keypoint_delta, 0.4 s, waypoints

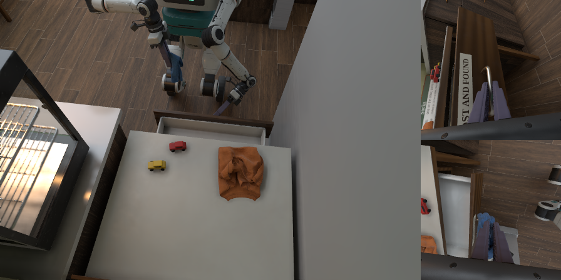R -171 919 923, 23 96 -17, 14 14 98, 8. L 38 1199 821, -68 43 -59, 6 84 53, 9. Base. Camera 1829, 1 87 50, 100 -1 0

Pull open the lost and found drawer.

R500499501500501504499500495 L502500518497492497498508507 B500500500
